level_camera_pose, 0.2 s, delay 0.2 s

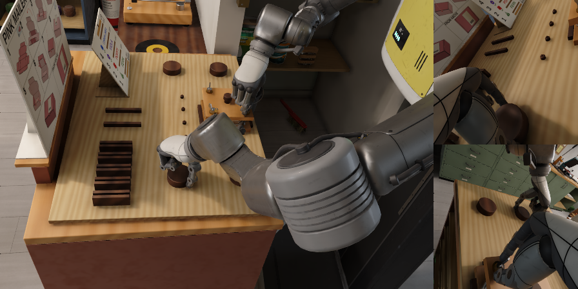R 154 645 830, 0 100 0, -52 0 -86, 6, tips 16 34 135, 18 64 135, 7 48 71, -11 45 62. L -14 704 626, 0 100 0, 78 0 -63, 37, tips 12 -11 134, 18 -80 135, 7 -49 67, -11 -46 60. Base. Camera 735, 8 69 72, 99 -11 0
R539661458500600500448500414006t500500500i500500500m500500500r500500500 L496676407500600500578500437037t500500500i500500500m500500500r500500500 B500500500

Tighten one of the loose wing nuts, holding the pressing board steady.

R539661458500600500408500461000t500505499i499499499m500499504r500500504 L496677406500600500579500438022t502470495i502525493
